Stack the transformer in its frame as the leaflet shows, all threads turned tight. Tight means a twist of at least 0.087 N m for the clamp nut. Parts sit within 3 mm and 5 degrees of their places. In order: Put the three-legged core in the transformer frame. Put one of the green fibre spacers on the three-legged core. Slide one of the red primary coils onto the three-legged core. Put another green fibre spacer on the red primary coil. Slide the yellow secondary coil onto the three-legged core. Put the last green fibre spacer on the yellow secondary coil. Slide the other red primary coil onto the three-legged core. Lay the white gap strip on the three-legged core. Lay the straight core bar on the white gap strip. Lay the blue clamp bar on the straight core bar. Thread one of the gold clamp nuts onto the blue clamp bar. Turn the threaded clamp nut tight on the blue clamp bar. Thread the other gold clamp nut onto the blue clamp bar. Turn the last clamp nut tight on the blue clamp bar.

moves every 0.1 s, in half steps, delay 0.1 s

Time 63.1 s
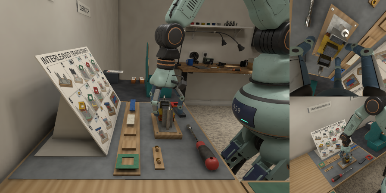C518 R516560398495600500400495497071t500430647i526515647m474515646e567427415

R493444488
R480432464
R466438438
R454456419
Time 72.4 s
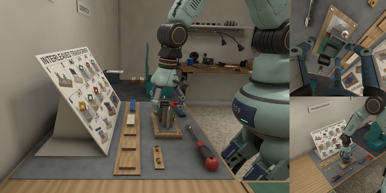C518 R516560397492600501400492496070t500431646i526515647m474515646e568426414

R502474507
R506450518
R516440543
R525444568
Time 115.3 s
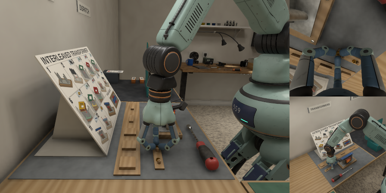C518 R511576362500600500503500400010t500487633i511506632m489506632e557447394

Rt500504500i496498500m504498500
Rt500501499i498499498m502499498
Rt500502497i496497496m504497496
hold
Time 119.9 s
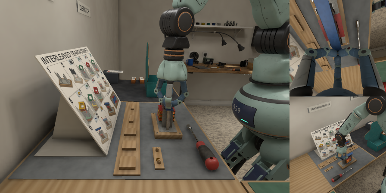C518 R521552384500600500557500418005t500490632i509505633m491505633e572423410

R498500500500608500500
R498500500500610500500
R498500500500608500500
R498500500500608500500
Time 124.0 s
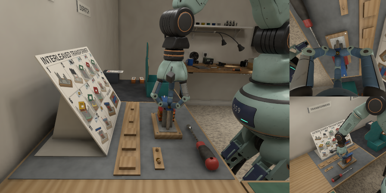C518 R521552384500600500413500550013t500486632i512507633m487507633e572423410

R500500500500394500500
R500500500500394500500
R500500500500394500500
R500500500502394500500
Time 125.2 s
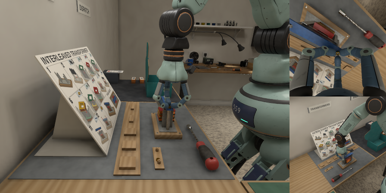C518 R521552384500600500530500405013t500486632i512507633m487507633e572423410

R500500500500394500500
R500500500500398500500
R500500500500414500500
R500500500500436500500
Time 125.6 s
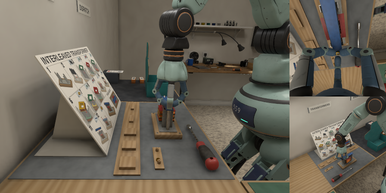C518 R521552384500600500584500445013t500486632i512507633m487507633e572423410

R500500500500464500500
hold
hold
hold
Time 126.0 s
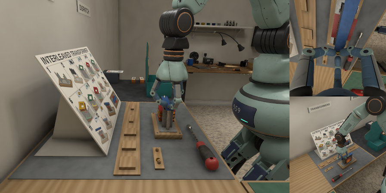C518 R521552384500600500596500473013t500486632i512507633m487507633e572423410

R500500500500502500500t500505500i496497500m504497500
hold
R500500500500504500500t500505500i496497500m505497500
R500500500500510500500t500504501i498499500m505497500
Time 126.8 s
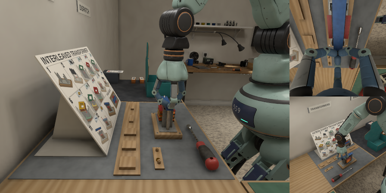C518 R521552384500600500580500441005t500490633i509505633m491505633e572423410

R498500500500604500500t500506497m508496495
R498500500500606500500t500507496i491495494m508495494
R500500500500606500500m509495494
R498502500500608500500t500507495i490494493m510494493
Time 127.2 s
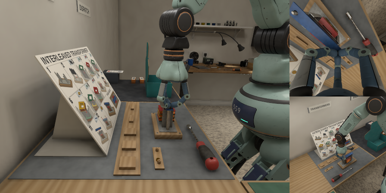C518 R521552384500600500514500401004t500490633i509505633m491505633e572423410

R498502500500606500500t500508495i489494492m511494492
R498502500500606500500
R498502500500606500500t500509494i488493491m512493491
R498502500500606500500t500510493i487493490m513493490
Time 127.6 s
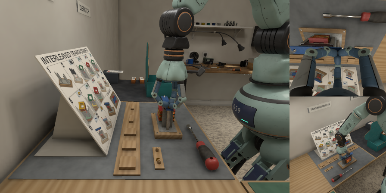C518 R521552384500600500439500420004t500490633i509505633m491505634e572423410

R498502500500606500500
R498502500500606500500t500511492i486492488m514492488
R498502500500608500500
R498502500500608500500t500512491i484491487m515492487
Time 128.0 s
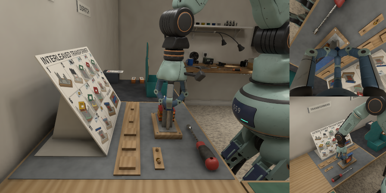C518 R521552384500600500402500478004t500490633i509505633m491505634e572423410

R498502500500606500500
R498502500500606500500i483491486m516491486
R498502500500606500500t500513490i483490485m517490485
R498502500500606500500
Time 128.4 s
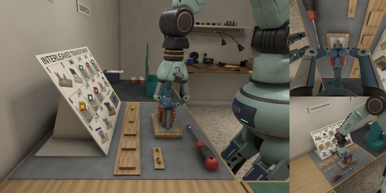C518 R521552384500600500422500563004t500490633i509505633m491505634e572423410

R498502500500608500500t500514489i482489484m518490484
R498502500502606500500t500515488i481489483m519490482
R498502500502606500500
R498502500500606502500i480488481m520489481
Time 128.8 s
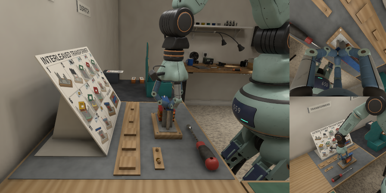C518 R521552384500600500491500600004t500491633i509505633m491505634e572424410

R498502501500608502500t500516487m521488480
R498502501500604500500
R498502500500586500500
R498502500500564500500
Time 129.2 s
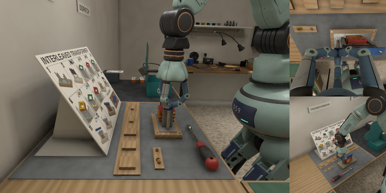C518 R521552384500600500561500580004t500491633i509505633m491505634e572423410

R498502501500534500500
R498502501500510500500
R498502500500502500500
hold
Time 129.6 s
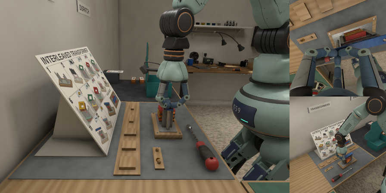C518 R521552384500600500573500569004t500491633i509505633m491505634e572423410

hold
R500500500500500500500
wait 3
R498500500500498500500t500514489i482489484m518490483
R498502500500496500500t500506496i492495494m508495494
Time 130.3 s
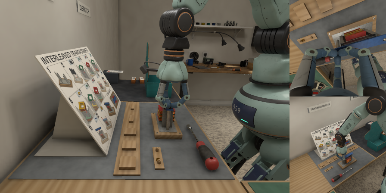C518 R521552384500600500573500569004t500491633i509505634m491505634e572423410

R498502501500494500500t500499500i501500500m499500500
R498502501500490500500t500497500i502501500m498501500
R500502500500474500500t500495500i505503500m496503500
R500500500500454500500t500495500
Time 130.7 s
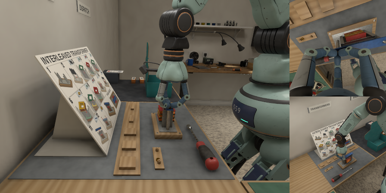C518 R521552384500600500565500576009t500488633i511506633m489506633e572423410

R500500500500428500500
R500500500500404500500t500499500i501500500
R500500500500396500500i499500499m500500499
R500500500500394500500
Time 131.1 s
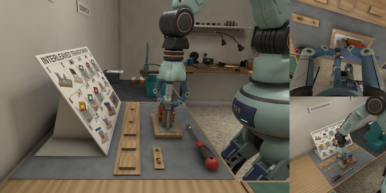C518 R521552384500600500516500599015t500485633i514508634m487508634e572424410

R500500500500394500500t500501499
R500500500500394500500
R500500500500392500500i500499500
R500500500500392500500
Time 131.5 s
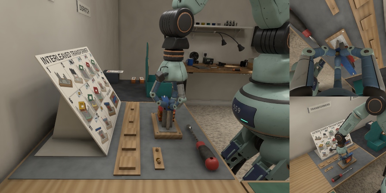C518 R521552384500600500440500580013t500486632i513508633m487507633e572423410

R500500500500396500500
R500500500500396500500
R500500500500396500500
R500500500500394500500
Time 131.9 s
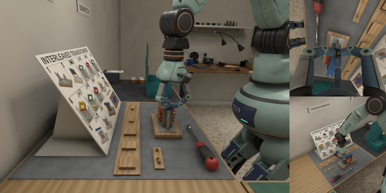C518 R521552384500600500400500503013t500486632i513507633m487507633e572423410

R500500500500394500500
R500500500500394500500
R500500500500394500500
R500500500502396500500
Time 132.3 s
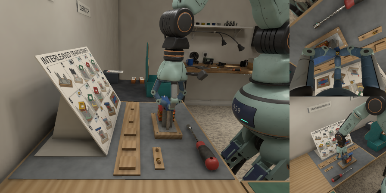C518 R521552384500600499428499430013t500486632i513507633m487507633e572423410

R500500500502396500500
R500500500500394498500
R500500500500392498500
R500500500500394500500
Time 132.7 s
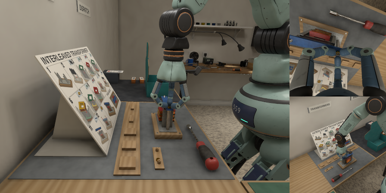C518 R521552384500600500489500401013t500486632i513507633m487507633e572424410

R500500500500394500500
R500500500500396500500
R500500500500394500500
R500500500500398500500
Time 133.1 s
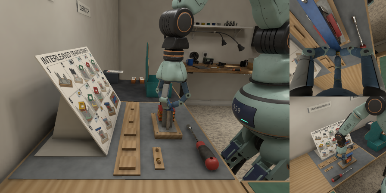C518 R521552384500600500571500429013t500486632i513507633m487507633e572424410

R500500500500412500500
R500500500500434500500
R500500500500464500500
hold
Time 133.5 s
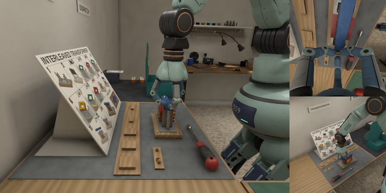C518 R521552384500600500596500472013t500486632i513507633m487507633e572424410

hold
Rt500505500i495498500m504497500
R500500500500502500500
R500500500500504500500t500504500i495498500m504497500
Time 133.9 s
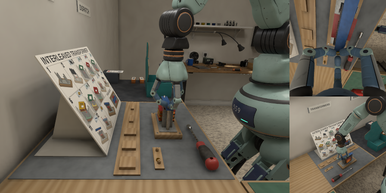C518 R521552384500600500596500472006t500489632i510506633m490506633e572424410

R500500500500510500500t500504500i495497500m505498500
R500500500500526500500t500499500i499499499m501500499
R500502500500546500500t500505496i492495493m508496493
R500504500500574500500t500511491i485491486m515492486
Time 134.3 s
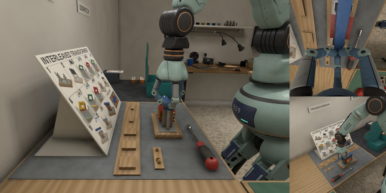C518 R521552384500600500589500454005t500490633i509505633m491505633e572423410

R498502500500596500500t500515488i480489481m520489481
R498500500500604500500
R498500500500606500500
R498502500500606500500
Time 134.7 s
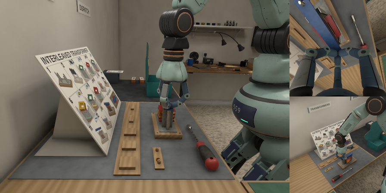C518 R521552384500600500533500406004t500491632i509505633m491505633e572424410

R498500500500606500500
R498500500500606500500
R498502500500606500500
R498502500500608500500
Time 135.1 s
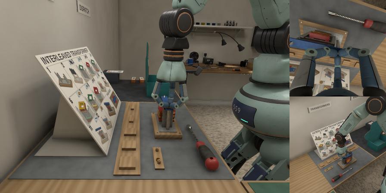C518 R521552384500600500465500406004t500490632i509505633m491505633e572424410

R498500500500608500500
R498500500500608500500
R498500500500604500500
R498500500500606500500
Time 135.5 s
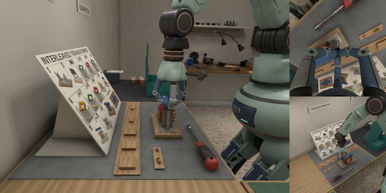C518 R521552384500600500405500469004t500490632i509505633m491505633e572424410

R498502500500606500500
R498500500502608500500
R498500500502608500500
R498500500500604502500
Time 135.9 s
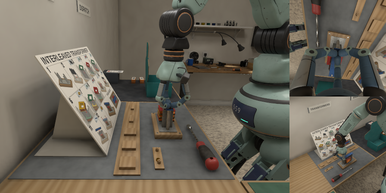C518 R521552384501600500412500547004t500490633i509505633m491505633e572424410

R498500500500606502500
R498502500500606500500
R498502500500606500500
R498500501500606500500
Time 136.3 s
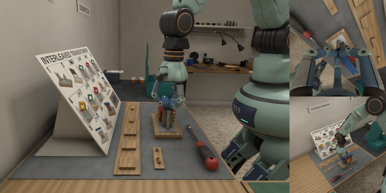C518 R521552384500600500472500596004t500491632i509505633m491505633e572424410

R498500501500606500500
R498502501500606500500
R498500500500602500500
R498500500500586500500
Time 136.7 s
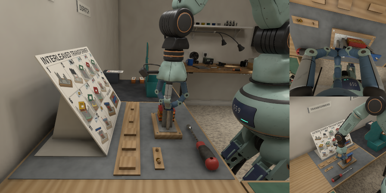C518 R521552384500600500548500588004t500491632i509505633m491505633e572424410

R498500500500564500500
R500500502500536500500
hold
R500500500502502500500
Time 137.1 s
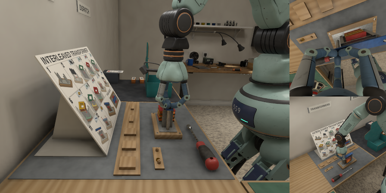C518 R521552384500600500572500569004t500491632i509505633m491505633e572424410

hold
Rt500513490i482489483m518490483
Rt500508494i488493490m513493490
R500500502500498500500t500503498i495497497m505497497
Rt500499500i501501500m499500500
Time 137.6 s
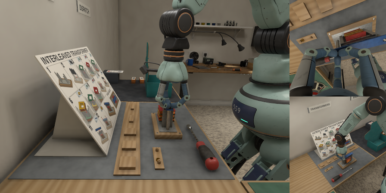C518 R521552384500600500572500569004t500490633i509505633m491505633e572424410

R498502500500496500500t500497500i503502500m497502500
R498502500500490500500t500495500i504502500m496503500
R500500500500474500500t500496500m497502500
R502500500500454500500i502501500
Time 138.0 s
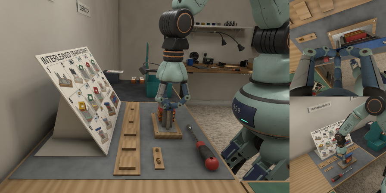C518 R521552384500600500565500576012t500486633i512507633m488507633e572424410

R500500500498428500500
R500500500498404500500
R500500500500396500500
R500500500500396500500i500500499
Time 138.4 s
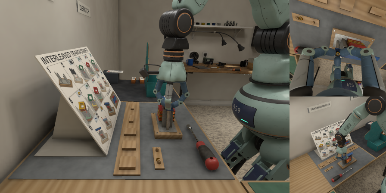C518 R521552384500600500506500600013t500486632i513508633m487507633e572424410

R500500500500394500500
R500500500500394500500
R500500500500392500500
R500500500500392500500
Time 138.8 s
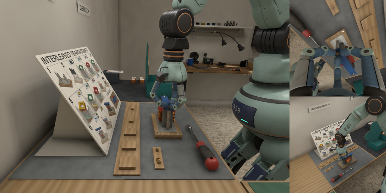C518 R521552384500600500440500580013t500486633i513507632m487507633e572424410

R500500500500394500500
R500500500500394500500
R500500500500394500500
R500500500500396500500
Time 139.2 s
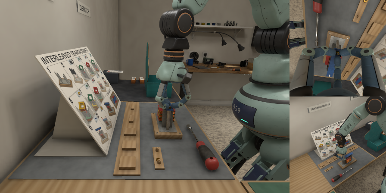C518 R521552384500600500400500503013t500486633i513507632m487507633e572424410

R500500500500394500500
R500500500500392500500
R500500500500394500500
R500500500502394500500
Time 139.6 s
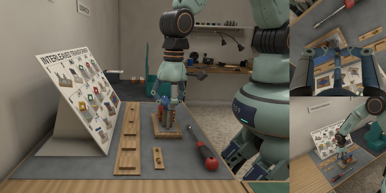C518 R521552384500600499428499430013t500486633i513507632m487507633e572424410

R500500500502394500500
R500500500500394498500
R500500500500394498500
R500500500500396500500
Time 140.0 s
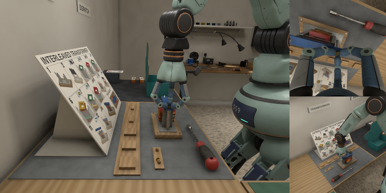C518 R521552384500600500490500400013t500486633i513507632m487507633e572424410

R500500500500394500500
R500500500500394500500
R500500500500394500500
R500500500500396500500
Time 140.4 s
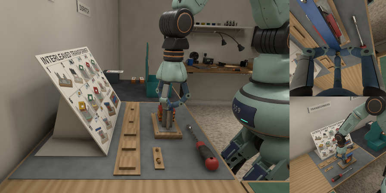C518 R521552384500600500571500429013t500486633i513507632m487507633e572424410

R500500500500412500500
R500500500500434500500
R500500500500464500500
hold
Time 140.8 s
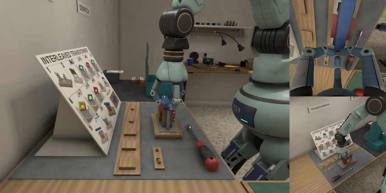C518 R521552384500600500596500470013t500486633i513507632m487507633e572424410

hold
hold
R500500500500502500500t500505500i496498500m505497499
hold
R500500500500504500500t500505500i496498500m505498500
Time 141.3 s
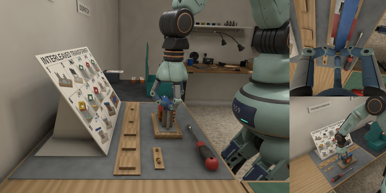C518 R521552384500600500596500472012t500487633i512507632m488507633e572424410

R500500500500510500500t500505500i496497500m504498500
R500500500500526500500t500501500i500499500m501500500
R500502500500546500500t500505496i492495494m508495494
R500502500500574500500t500510490i485491486m515491486
